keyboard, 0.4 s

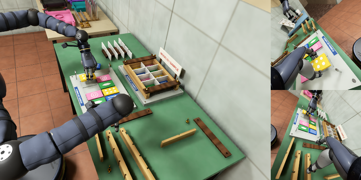R -19 628 496, 0 100 1, -3 -1 100, 95, tips 15 -8 124, 24 101 126, 7 102 125, -10 40 66, -21 39 60. L -217 726 874, 0 100 -1, -46 1 89, 48, tips 15 -14 124, 24 -78 125, 7 -78 125, -10 -43 56, -22 -42 51. Base. Camera 801, 6 68 73, 100 -9 0

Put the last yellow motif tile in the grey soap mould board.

R> x1 L> d1 f19 s2 e1 x15 thumb 0 1 0
